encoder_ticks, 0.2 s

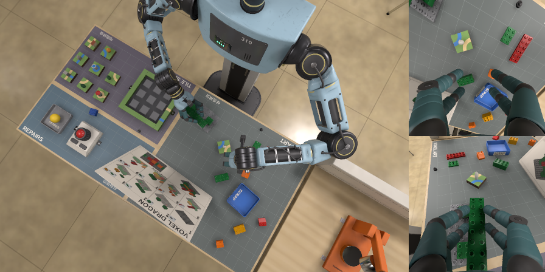R joints -4 41 -34 128 55 -57 56, 333 -31 94, 17 70 -69, 97 -23 1, 22, tips 19 -19 131, 19 19 131, -19 21 131, -19 -21 132. L joints 50 55 -59 116 69 -96 -11, 416 220 151, 0 0 -100, -42 91 0, 46, tips 19 31 131, 19 -31 131, -19 -31 131, -19 31 131. Torso joints 782. Base. Camera 519 135 1115, -13 -9 -99, -52 85 -1
2007,2515,1656,3502,2670,1401,2680,22,19,-19,131,19,19,131,-19,21,131,-19,-21,132,2616,2679,1380,3373,2838,951,1917,46,19,31,131,19,-31,131,-19,-31,131,-19,31,131,782,0,0,2048

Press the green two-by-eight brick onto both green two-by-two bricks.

1985,2508,1610,3494,2643,1416,2644,22,19,-19,131,19,19,131,-19,4,126,-19,-4,125,2616,2679,1380,3372,2837,951,1917,46,19,31,131,19,-31,131,-19,-30,131,-19,31,131,782,0,0,2048
